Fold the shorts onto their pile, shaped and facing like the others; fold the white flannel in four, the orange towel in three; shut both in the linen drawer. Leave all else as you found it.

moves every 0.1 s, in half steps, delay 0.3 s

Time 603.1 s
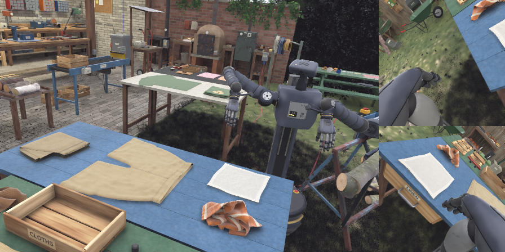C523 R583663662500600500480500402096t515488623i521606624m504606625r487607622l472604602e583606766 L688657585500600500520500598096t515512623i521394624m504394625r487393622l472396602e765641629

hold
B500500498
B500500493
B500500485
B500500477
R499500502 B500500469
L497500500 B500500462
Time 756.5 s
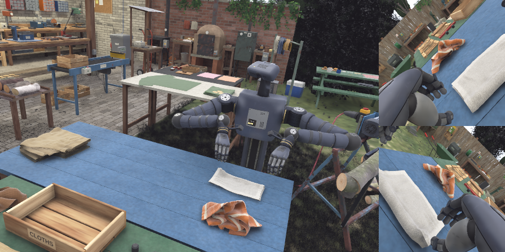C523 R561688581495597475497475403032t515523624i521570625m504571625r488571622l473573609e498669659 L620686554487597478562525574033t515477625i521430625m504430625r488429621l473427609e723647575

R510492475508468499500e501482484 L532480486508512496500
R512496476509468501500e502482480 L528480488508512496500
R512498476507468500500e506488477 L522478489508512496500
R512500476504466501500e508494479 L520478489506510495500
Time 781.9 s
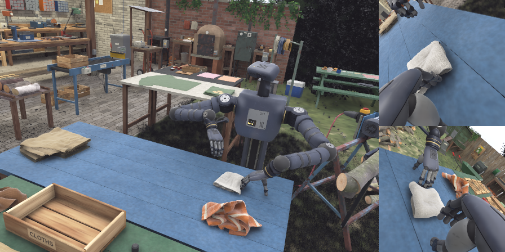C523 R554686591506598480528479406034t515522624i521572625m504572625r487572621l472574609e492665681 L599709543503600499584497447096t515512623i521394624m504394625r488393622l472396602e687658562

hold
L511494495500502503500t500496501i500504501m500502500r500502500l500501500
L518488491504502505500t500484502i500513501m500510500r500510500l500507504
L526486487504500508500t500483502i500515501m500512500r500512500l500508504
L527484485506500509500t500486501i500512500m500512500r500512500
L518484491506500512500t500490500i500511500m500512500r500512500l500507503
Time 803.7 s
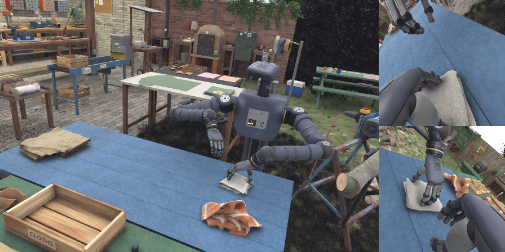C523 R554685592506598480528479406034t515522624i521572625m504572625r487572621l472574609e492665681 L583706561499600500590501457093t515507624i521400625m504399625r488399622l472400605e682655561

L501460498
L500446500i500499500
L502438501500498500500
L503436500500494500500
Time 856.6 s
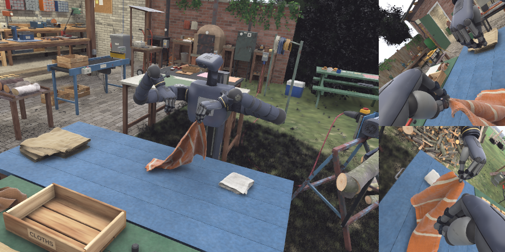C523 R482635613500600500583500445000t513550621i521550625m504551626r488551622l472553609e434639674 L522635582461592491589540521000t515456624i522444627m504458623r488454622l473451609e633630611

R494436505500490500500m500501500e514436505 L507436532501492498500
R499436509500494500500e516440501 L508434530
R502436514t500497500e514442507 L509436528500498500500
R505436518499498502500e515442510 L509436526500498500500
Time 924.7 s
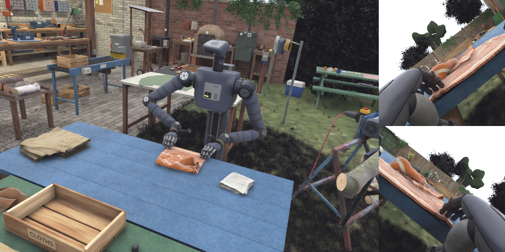C523 R487716652488574434488433427065t515507625i521587626m504587625r488588622l472589609e437669751 L541716628459574447545567559065t515493625i521413625m504413625r488413622l472411609e643696706

Rm500499500 Lm501500500
R500502503 L500502503
R503504507 L503502507
R505504511 L505502511m500501500
R507504515i501498500m500498500 L505502513
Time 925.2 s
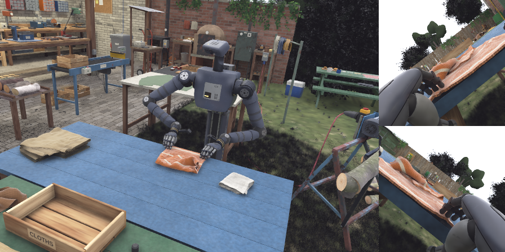C523 R487717652488574434488433427065t515507625i521588626m504588625r488588622l472590609e437669751 L541716629460574447545567559066t515493625i521413625m504413625r488413622l472411609e643696706

R507504515 L505502513m500502500
R505504513i501497500m500497500 L505502513i499502500
R505504513 L506504512m500503500
R505504513i500496500 L506504512
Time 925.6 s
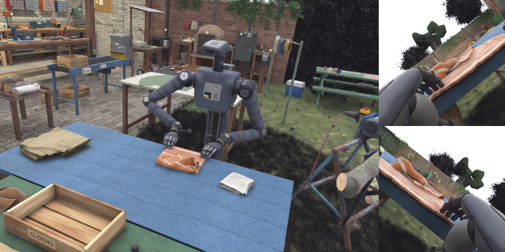C523 R488717655488574434488433427066t515507625i521589625m504588625r488588622l472589609e438670752 L542717631459574447545567559066t515493625i521412625m504412625r488413622l472411609e643695708

R505504513m500496500 L505504513500500500500i500503500
R505504513i500496500 L505504513
R505504513i500495500m500496500 L505504513m500504500
R505506513m500496500 L506504512i500504500
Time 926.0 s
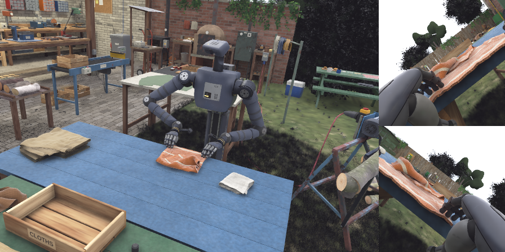C523 R489717657488574434488432427066t515507625i521588625m504588625r488588622l472589609e438670754 L543717634459574447545567559066t515493625i520412625m504412625r488413622l472411609e644695712

R505506511 L504504508
Rm500495500 L502504504i501504500m500505500
hold
Ri499495500
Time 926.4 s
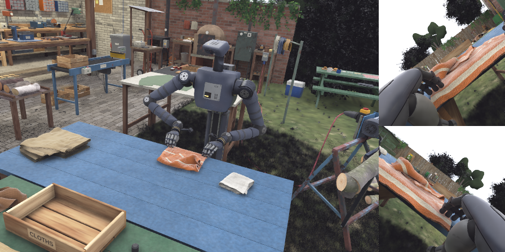C523 R490717659488574433488432427066t515507625i521588625m504588625r488588622l472589609e438670755 L544717636459574446544568559066t515493625i521412625m504412625r488413622l472411609e645694716

hold
R499504502 L500504500m499505499
R498498499i500495500 L500498497
R499492494i500495500 L496492495
R498490489 L495490489m500503500
R495492487 L495492487
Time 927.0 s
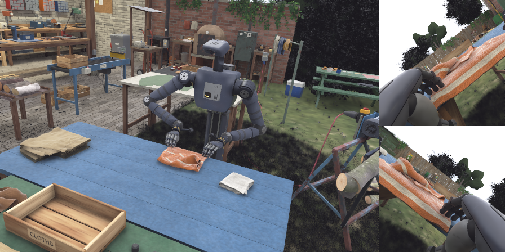C523 R491717660488574433488432427065t515507625i521587625m504587625r488588622l472589609e438670755 L544717637459574446544568559065t515493625i521413625m504413625r488413622l472411609e645694716

R493494483i500501501m500501500 L494494484i500498500m501498501
R492496480i500504500m500503500 L493496483m501497500
R490498479 L490498479i500497500m500497500
R490500479 L489500478m500498500
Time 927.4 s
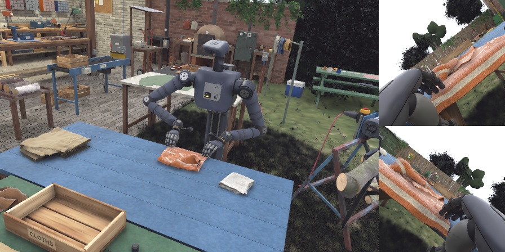C523 R490715658488574434488433427061t515507625i521583625m504583625r488588622l472589609e438670755 L543715635459574446545567559062t515493625i521416625m503417625r488413622l472411609e645694713

R494498484m500501500 L493500483
Rm500501500
R500500500
hold
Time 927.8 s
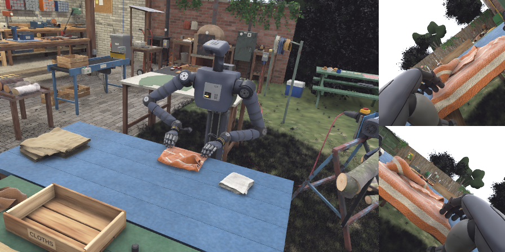C523 R488715654488574434488433427064t515507625i521586625m504586625r488588622l472589609e438670753 L541715630459574447545567559064t515493625i522413625m504414625r488413622l472411609e644695708

hold
hold
hold
R500502500
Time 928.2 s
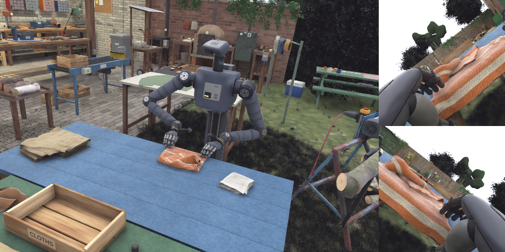C523 R488715653488574434488433427065t515507625i521586625m504587625r488588622l472589609e438670752 L541715629459574447545567559065t515493625i522413625m504414625r488413622l472411609e643695707

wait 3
R502498501t500504500i500494500m500495500r500495500l500494500 L500498503t500495500i499506500m500505500r500505500l500503500
R502496504 L502496504
R502496504t500504500i500494500m500495500l500495500 L502496504m500505500r500505500l500503500
R502496504t500504500i500495500m500495500r500495500l500495500 L502496504t500496500i500505500m500505500r500505500l500503500
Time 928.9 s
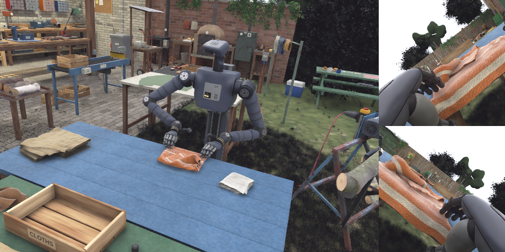C523 R488715653488574434488433427065t515507625i521586625m504587625r488588622l472589609e438670752 L541715629459574447545567559065t515493625i522413625m504414625r488413622l472411609e643695707

R502496504t500504500i500495500m500495500r500495500l500494500 L502496504t500496500i500505500m500505500r500505500l500504500
R502494504t500504500i500495500m500495500r500495500 L502496504i500505500m500505500r500505500
R500494503t500504500i500495500m500495500r500495500l500495500 L502496504t500496500i500505500m500505500r500505500l500503500
R500496503t500504500i500496500m500495500r500495500l500495500 L499496504t500496500i500505500m500505500r500505500l500503500
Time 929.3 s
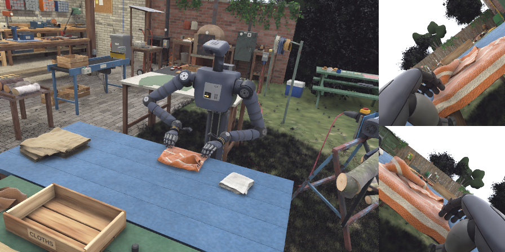C523 R488714654488574434488433427052t515512625i521579625m504580625r488581622l472581609e438670753 L542714630459574447545567559052t515487625i521420625m504420625r488420622l473416610e644695707

R500496503t500504500i500496500m500495500r500495500l500495500 L499494504t500496500i500505500m500505500r500505500l500503500
R502496504t500505500i500496500m500495500r500495500l500495500 L502494504t500496500i500505500m500505500r500505500l500503500
R502494504t500505500i500496500m500495500r500494500l500495500 L502496504t500496500i500505500m500505500r500505500l500503500
R502494504t500505500i500496500m500495500r500494500l500495500 L502496504t499495500i500505500m500505500r500505500l500503500
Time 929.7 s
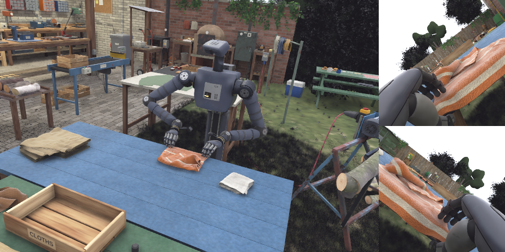C523 R489713654488574434488433427042t515516625i521573625m504574625r488575622l472574609e437669753 L542713631459574447545567559041t515483625i521427625m504427625r488426622l473420610e644695708

R502496504t500505500i500496500m500495500r500494500l500495500 L502496504t499495500i500505500m500505500r500505500l500503500
R502496504t500505500i500496500m500495500r500494500l500495500e495494497 L502496504t500495500i500505500m500505500r500505500l500504500
R502496504t500505500i500496500m500495500r500494500l500495500 L502496504t500495500i500505500m500505500r500505500l500504500
R502494501t500506500i500496500m500495500r500494500l500495500 L500496503t500495500i500505500m500505500r500505500l500504500
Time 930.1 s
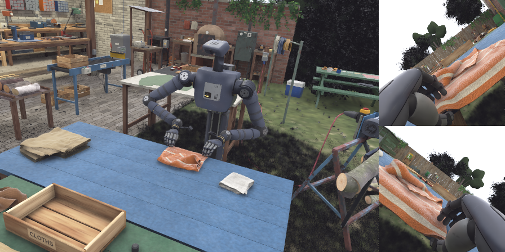C523 R489712655488574434488433427032t515521625i521569625m504568625r488569622l472569609e437669753 L542712632459574447545567559032t515479625i521432625m504432625r488431622l472424610e645695708

R503496502t500506500i501496500m500495500r500494500l500495500 L500496503t500495500i500505500m500505500r500505500l500504500
R502494504t500506500i501496500m500495500r500494500l500495500 L502494504t500495500i500505500m500505500r500505500l500505500
R502496504t500506500i500496500m500495500r500494500l500495500 L502496504t500495500i500505500m500505500r500505500l500505500
R500496503t500506500i500496500m500495500r500494500l500495500 L500496503t500495500i500505500m500505500r500505500l500506500
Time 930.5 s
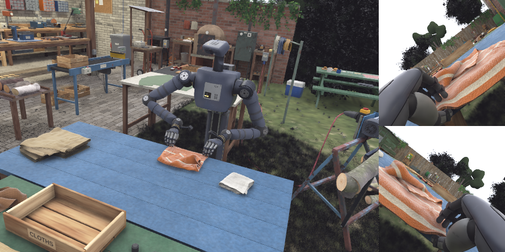C523 R489711656488574434488433427021t515527625i520564625m504562625r488562622l472563609e437668753 L542711633459574447545567559020t515473625i521438625m504438625r488437622l472428610e646694708

Rt500506500i500495500m500494500r500494500l501495500 Lt500494500i500505500m500505500r500505500l500506500
Rt499506500i500495500m500494500r500494499l501495500 Lt500494500i500506500m500505500r500505500l500506500
Rt499506500i500495500m500494500r500494499l500495500 Lt500494500i500506500m500505500r500505500l500506500
Rt500506500i500495500m500494500l500495500 Lt500494500i500507499m500506500r500505500l500506500
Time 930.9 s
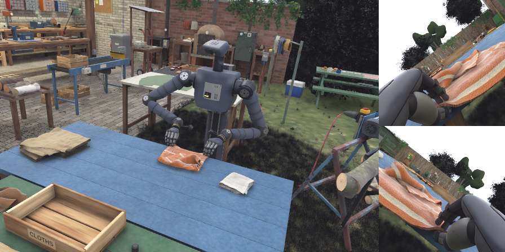C523 R490710656488574434488433427007t516535625i521559625m504555626r488553622l472556609e436668753 L543710634459574447545567559007t515466625i521445626m504445626r488444622l472435610e646694708

Rt500508499i500494500m500494499 Lt500492499r500505500l500506500
Rt500507499i500493499 Lt501488497i500507498m500504498l501509500
Rt500506498 Lt503471488i498515494m501508495
Rt502523492i498489496m501491496 Lt505457477i497523488m501513492
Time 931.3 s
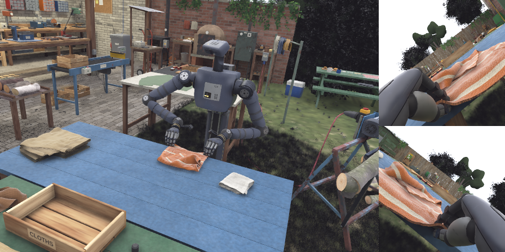C523 R490710656488574434488433427000t515538626i521554626m504551627r488547621l472550609e436668754 L543710634459574447545567559000t515464626i521448626m504449627r488450622l472443610e646694708

Rt504539482i497481491m502487493 Lt507453473i498527487m501514492l500502499
Rt506549472i497475487m502484491 L502500501
Lt506455473
Ri496475487 L500500500
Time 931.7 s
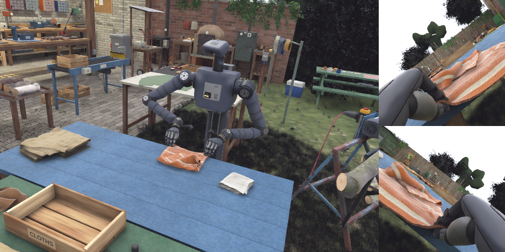C523 R490710656488574434488433427000t515538626i521552626m503550627r488547621l472549609e436668753 L543710634459574447545567559000t514462625i519448626m506450626r488453622l473450610e646694708

hold
R502502501m502485491
R501496498 L498494499
R499486494501498498500 L496484495501500498500
R496472488504500498500 L494470488502500497500e507496451
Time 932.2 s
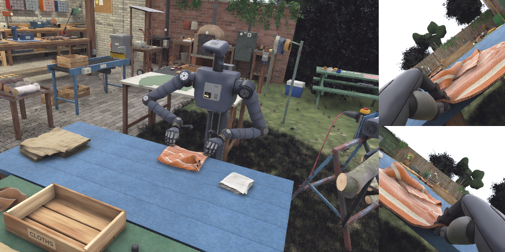C523 R490710656488574434488433427000t515542625i522553626m503550627r488547621l472549609e436668754 L543710634459574447545567559000t515461625i521449626m506449626r488453622l472451609e646694709

R494458484506500499500 L493460483504500498500
R492450480506500499500 L492450480505500496500
R492442477506500499500 L489444480506502495500
R492438477507500497500e483468476 L488438479506502495500
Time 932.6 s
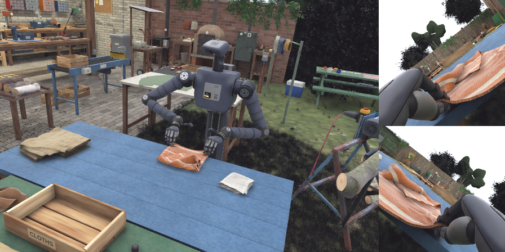C523 R489706655489575435487434426000t515542625i522553626m504549627r488547621l472549609e435667753 L542705632460575447545566560000t515461625i521449626m506449626r488453622l472451609e647694704

R492438477507500497500 L489438478506502495500
R492438477507500500500 L489438478505500496500
R490438476507500500500 L490438476505500496500
R489436473508500499500 L488436475506500495500
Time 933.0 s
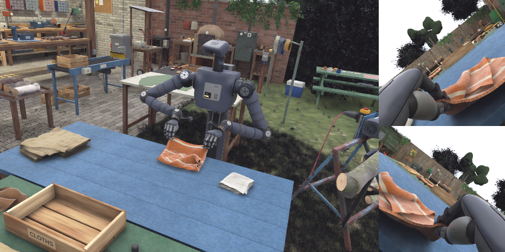C523 R488695651490578438487438423000t515542625i522553626m504549627r488547621l472549609e432661749 L540695628462578451548562562000t515461625i521449626m506449626r488453622l472451609e645692689

R489436473508500499500e487460469 L488436472506500495500e464482426
R488436472507498497500e489458470 L486438471506500495500
R488438472507500497500e491460472 L488438472505500496500
R488438472508500499500 L488436472505500496500
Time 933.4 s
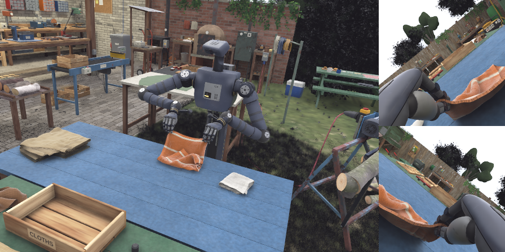C523 R486680645491582444486443419000t515542625i522553626m504549627r488547621l472549609e430655743 L537680623465582455550557565000t515461625i521449626m506449626r488453622l472451609e639690675

R489436473507500500500 L488436475508500496500
R490438476507500500500 L490438476506500495500
R490438479508500499500 L490438479506500495500
R494436484507500497500 L493436483506500495500
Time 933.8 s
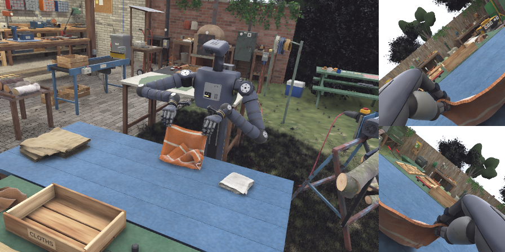C523 R483666639492585448486448416000t515542625i522553626m504549627r488547621l472549609e428646737 L535667616468585458552552567000t515461625i521449626m506449626r488453622l472451609e630685661

R495436489507500497500e495456479 L495434489505500496500
R496436495507500500500 L497436493505500496500
R498434499507500500500 L498434499505500496500
R502430501506500499500 L500430503505500496500
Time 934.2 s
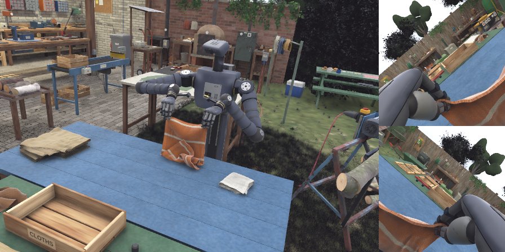C523 R481653635493588453485452413000t515542625i522553626m504549627r488547621l472549609e427639731 L533653612471588463554547570000t515461625i521449626m506449626r488453622l472451609e620678649

R503428507506500499500 L503428507505500496500
R505426511506500499500t507544474 L505426511505500496500
R506426512506500499500 L505426513e479426461
R507428515506500499500 L507428515504500498500e500410458
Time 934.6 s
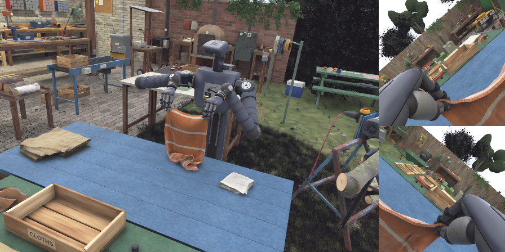C523 R481639635493590457485457411000t515542625i522553626m504549627r488547621l472549609e427629727 L533639612474590466556543571000t515461625i521449626m506449626r488453622l472451609e611669639

R509428516506500499500 L509430516505500496500e507404461
R509432518506500499500 L510432517505500496500e509404470
R508438520506500499500 L509438518505500496500e514408476
R508446520506500499500 L508446520505500496500e517416483
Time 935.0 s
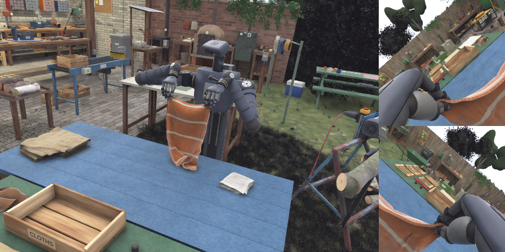C523 R482623638494592461485461409000t515543625i522553626m504549627r488547621l472549609e428621723 L534623615476592469556539573000t515461625i521449626m506449626r488453622l472451609e606654631

R511454522506500499500 L510452524e515430489
R513460526506500499500 L512458525504500498500e512436494
R514466532 L514466532e514440498
R517466539e500486500 L517468539501500498500e517442500
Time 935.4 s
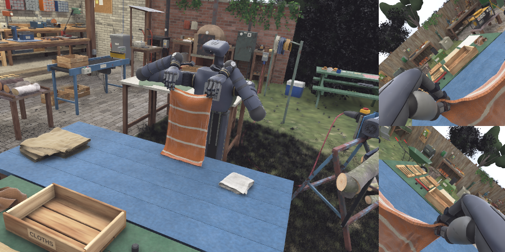C523 R484610642495594465485465408000t515543625i522553626m504549627r488547621l472549609e429612720 L536610620479594472557535574000t515461625i521449626m506449626r488453622l472451609e609634625

R520468548503500500500e503470507 L520470548501500498500e523438502
R526474554e503464509 L526472554e529432508
R528474561 L528474561503500500500e532430510
R529480564503500500500e504466515 L529478564e532432513
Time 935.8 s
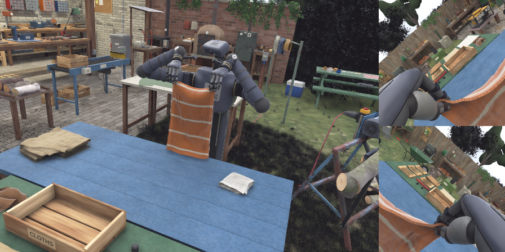C523 R488603650495594467485466407000t515543625i522553626m504549627r488547621l472549609e431607720 L539603627480594473558533575000t515461625i521449626m506449626r488453622l472451609e612621624

R527484560e503458527 L527482560502500497500e535432517
R522488552e503458531 L524488553e532440520
R519492543e501464530 L518492544e531452519
R514496529503500500500e502474526 L513496531e521466512
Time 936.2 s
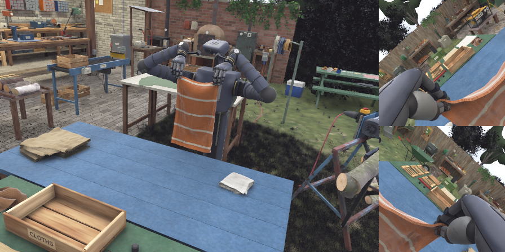C523 R494598663495595468484468407000t515543625i522553626m504550627r488547621l472549609e431599722 L545598640480595474558532575000t515461625i521449626m506449626r488453622l472451609e619606626

R505500513 Le513486506
hold
L500500497503500500500
hold
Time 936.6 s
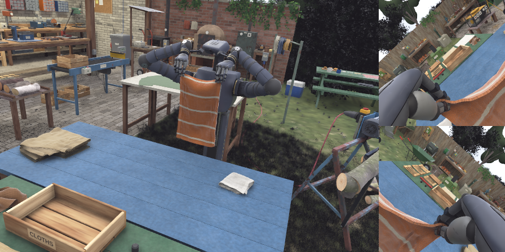C523 R497597671495595469484469406000t515543625i522553626m504550627r488547621l472549609e432591729 L549597649481595475558532575000t515461625i521449626m506449626r488453622l472451609e625596630

R502498501 L500500500
R502498501
hold
L500500500
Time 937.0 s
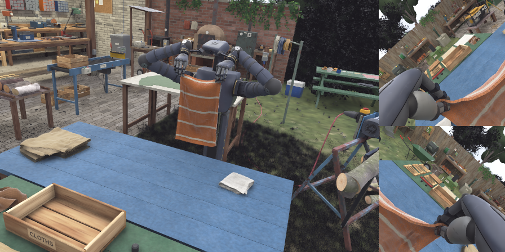C523 R497597671495595470484469406000t515543625i522553626m504550627r488547621l472549609e432591729 L549597648481595476558531575000t515461625i521449626m506449626r488453622l472451609e625595631

hold
hold
hold
hold
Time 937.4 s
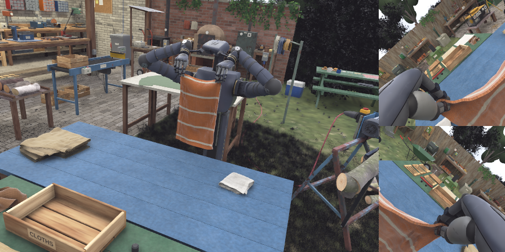C523 R497597671495595470484469406000t515543625i522553626m504550627r488547621l472549609e432591729 L549597648481595476558531576000t515461625i521449626m506449626r488453622l472451609e625595631

hold
hold
hold
hold
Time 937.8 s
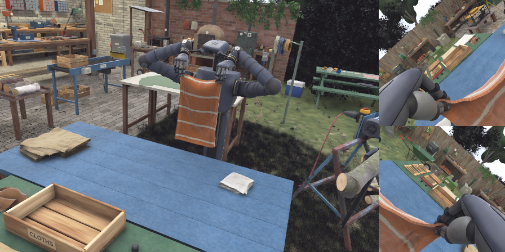C523 R497597671495595470484469406000t515543625i522553626m504550627r488547621l472549609e432591729 L549597648481595476558531575000t515461625i521449626m506449626r488453622l472451609e625595631

hold
hold
hold
hold
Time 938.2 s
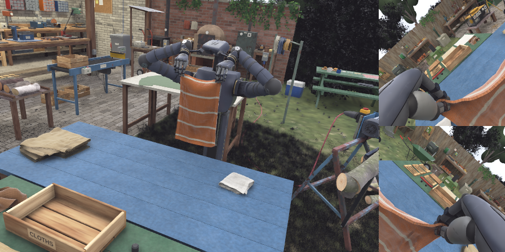C523 R497597671495595470484469406000t515543625i522553626m504550627r488547621l472549609e432591729 L549597648481595476558531575000t515461625i521449626m506449626r488453622l472451609e625595631

hold
hold
hold
hold
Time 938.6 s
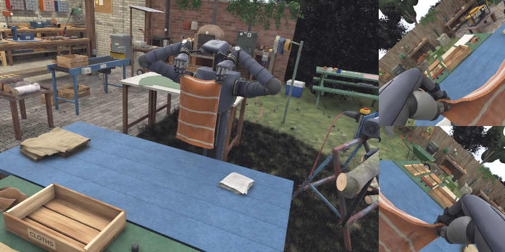C523 R497597671495595470484469406000t515543625i522553626m504550627r488547621l472549609e432591729 L549597648481595476558531575000t515461625i521449626m506449626r488453622l472451609e625595631

hold
hold
hold
hold
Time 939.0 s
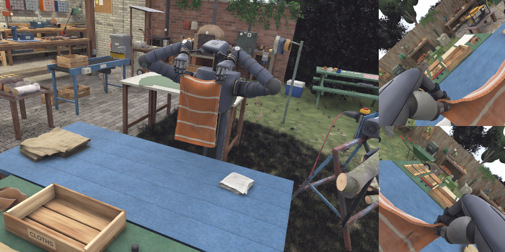C523 R497597671495595470484469406000t515543625i522553626m504550627r488547621l472549609e432591729 L549597648481595476558531575000t515461625i521449626m506449626r488453622l472451609e625595631

hold
hold
hold
hold
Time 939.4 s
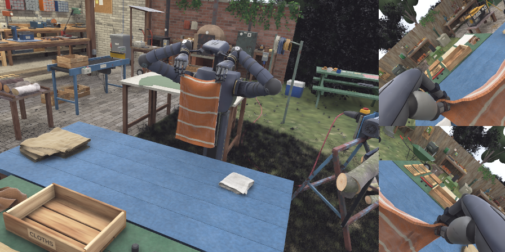C523 R497597671495595470484469406000t515543625i522553626m504550627r488547621l472549609e432591729 L549597648481595476558531575000t515461625i521449626m506449626r488453622l472451609e625595631

R500510500 L500510500
R500520500503500500500 L500520500501500498500e513502502
R500530500 L500530500504500498500e524498507
R502536501504500501500 L499536502504500498500e530496509
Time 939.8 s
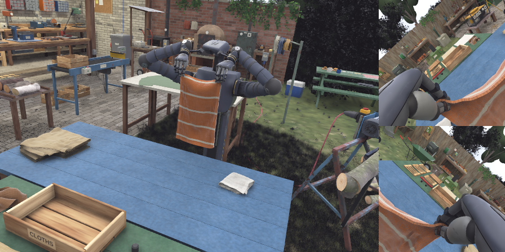C523 R497597671495595470484469406000t515543625i522553626m504550627r488547621l472549609e432591729 L549597648481595476558531575000t515461625i521449626m506449626r488453622l472451609e625595631

R502542501506500499500 L499544502504500498500e530500509
R501544498506498499500 L498546499504500498500e529502508
R497546493506500499500 L497546493505500496500e524504507
R494546488506500499500 L495546489505500496500e517514500
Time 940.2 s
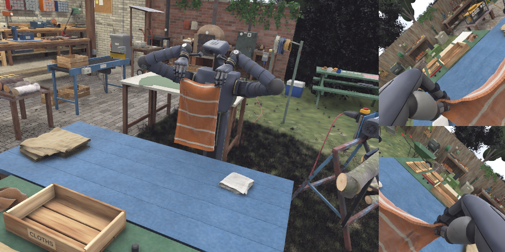C523 R497604671495596472484472405000t515543625i522553626m504550627r488547621l472549609e431594729 L548604649483596478559528576000t515461625i521449626m506449626r488453622l472451609e630595632

R489546480506500499500 L492546480505500496500e508524496
R489544473506500499500 L488544472
R487540469506500499500 L486540468504500498500
R486536468 L487536469504500498500
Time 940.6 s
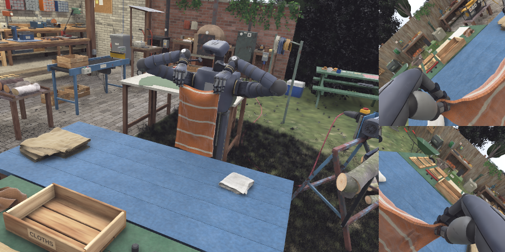C523 R497613670496597476484475404000t515543625i522553626m504550627r488547621l472549609e429598729 L548613647485597481559524577000t515461625i521449626m506449626r488453622l472451609e634597633

R486532468503500500500 L487532469
R486530468 L486530468501500498500
R484528464 L484528464
R483526461 L481526460
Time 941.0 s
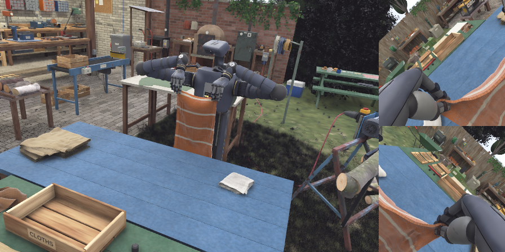C523 R493623663497598480484479403000t515543625i522553626m504550627r488547621l472549609e428605728 L545623640487598484560521578000t515461625i521449626m506449626r488453622l472451609e635603631

R483524459502500501500 L483524459501500498500
R483524459 L483524459
R481524457 L481524457
R481522457501500498500e502508494 L481522457500500500500
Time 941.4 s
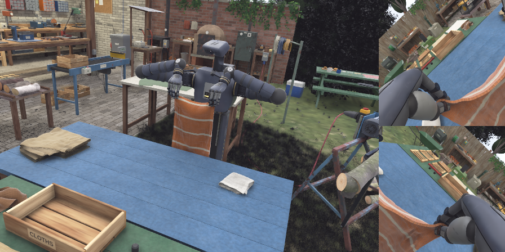C523 R490629655497598480484480403000t515543625i522553626m504550627r488547621l472549609e427610726 L541629632488598485560519578000t515461625i521449626m506449626r488453622l472451609e635608630

R481522457e504508491 L481522457
R480522459 L483522459500500500500
R481524460502500501500 L481524460503500500500
R483524461 L481524460
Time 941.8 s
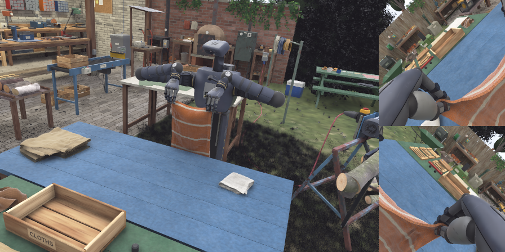C523 R486634645497598482484482403000t515543625i522553626m504550627r488547621l472549609e428613724 L537634623489598486560518578000t515461625i521449626m506449626r488453622l472451609e634613629

R484526460 L481526460
R481526460501500498500 L484526460500500500500
R481524460 L484524460
R483524461 L483524461501500498500
